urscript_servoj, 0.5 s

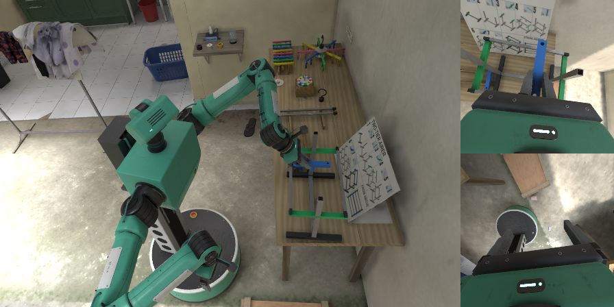R joints 108 77 -87 129 -74 103 -127, 405 -360 255, 0 0 -100, 0 -100 0, 110. L joints 123 28 -102 103 79 -84 86, 644 100 371, 63 13 -77, 21 -98 0, 19. Torso joints 580. Base. Camera 706 -694 1340, -29 60 -75, 94 31 -11
servoj([1.8909, 1.3491, -1.5258, 2.2473, -1.2884, 1.8017, -2.2086]) # right
rq_move(0) # right
servoj([2.1509, 0.4845, -1.7783, 1.7981, 1.3858, -1.4734, 1.5046]) # left
rq_move(211) # left
set_torso([0.580])
set_base([0.000, 0.000, 0.0000])

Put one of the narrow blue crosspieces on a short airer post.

servoj([1.8921, 1.3472, -1.5248, 2.2482, -1.2862, 1.8022, -2.2054]) # right
servoj([2.1286, 0.2819, -1.7588, 1.6112, 1.4002, -1.4689, 1.5179]) # left
rq_move(254) # left
set_base([0.000, 0.000, -0.0003])
